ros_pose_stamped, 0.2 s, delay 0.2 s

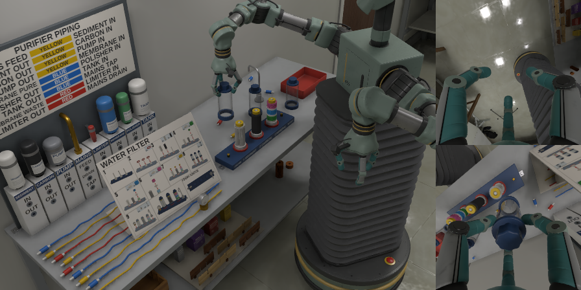R 554 -190 1103, 0 -1 -100, 87 -49 1, 51, tips 0 -32 146, 30 17 146, -29 17 146. L 345 434 1121, 1 0 -100, 64 -77 1, 69, tips 0 43 147, 37 -21 147, -37 -21 147. Base. Camera 972 1310 2017, -19 -77 -60, -96 29 -6
right_pose: {position: {x: 0.5535, y: -0.1900, z: 1.1029}, orientation: {x: 0.863, y: 0.505, z: -0.002, w: 0.005}}
right_gripper: {position: 0.0507}
right_thumb: {thumb_x: 0.0000, thumb_y: -0.0322, thumb_z: 0.1458}
right_index: {index_x: 0.0298, index_y: 0.0170, index_z: 0.1459}
right_middle: {middle_x: -0.0292, middle_y: 0.0166, middle_z: 0.1460}
left_pose: {position: {x: 0.3455, y: 0.4341, z: 1.1214}, orientation: {x: 0.940, y: 0.342, z: 0.002, w: 0.002}}
left_gripper: {position: 0.0693}
left_thumb: {thumb_x: 0.0000, thumb_y: 0.0429, thumb_z: 0.1465}
left_index: {index_x: 0.0368, index_y: -0.0214, index_z: 0.1468}
left_middle: {middle_x: -0.0367, middle_y: -0.0214, middle_z: 0.1468}
base: {forward: 0.0000, left: 0.0000, turn_left: 0.000}

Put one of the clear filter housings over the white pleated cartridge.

right_pose: {position: {x: 0.5118, y: -0.1537, z: 1.1008}, orientation: {x: 0.825, y: 0.565, z: -0.002, w: 0.004}}
right_gripper: {position: 0.0358}
right_thumb: {thumb_x: 0.0000, thumb_y: -0.0113, thumb_z: 0.1380}
right_index: {index_x: 0.0028, index_y: 0.0011, index_z: 0.1329}
right_middle: {middle_x: -0.0024, middle_y: 0.0024, middle_z: 0.1339}
left_pose: {position: {x: 0.3457, y: 0.4340, z: 1.1214}, orientation: {x: 0.940, y: 0.342, z: 0.003, w: 0.002}}
left_gripper: {position: 0.0699}
left_thumb: {thumb_x: 0.0000, thumb_y: 0.0427, thumb_z: 0.1470}
left_index: {index_x: 0.0370, index_y: -0.0216, index_z: 0.1468}
left_middle: {middle_x: -0.0370, middle_y: -0.0216, middle_z: 0.1468}
base: {forward: -0.0002, left: -0.0001, turn_left: 0.000}
